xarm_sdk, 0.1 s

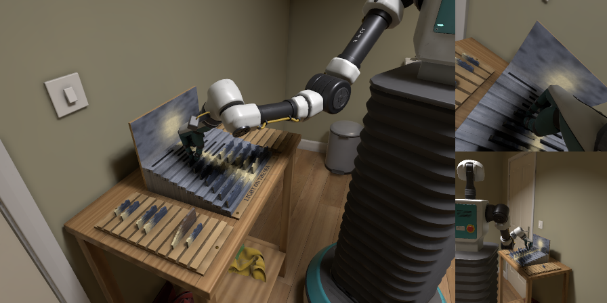R 588 -353 935, 1 -6 -100, 41 -91 6, 0, tips 15 37 124, 16 54 126, 7 44 64, -10 42 58, -22 41 52. Base. Camera 853 284 1354, -44 -73 -52, -84 54 -6
arm.set_servo_cartesian([587.6, -352.7, 934.8, 176.8, 0.9, 24.3])
arm.set_gripper_position(0)
arm.move_thumb(15.0, 37.0, 124.5)
arm.move_index(16.2, 53.8, 126.2)
arm.move_middle(6.6, 44.2, 64.4)
arm.move_ring(-9.7, 41.6, 58.0)
arm.move_little(-21.5, 40.8, 52.5)
base.move(0.0, 0.0, 0.0)

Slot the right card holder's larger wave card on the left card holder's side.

arm.set_servo_cartesian([587.4, -353.0, 934.8, 176.8, 0.9, 24.3])
arm.set_gripper_position(13)
arm.move_thumb(15.0, 33.0, 124.5)
arm.move_index(16.2, 57.8, 126.2)
arm.move_ring(-9.7, 41.8, 57.9)
arm.move_little(-21.3, 40.8, 52.4)
base.move(0.0, 0.1, 0.0)
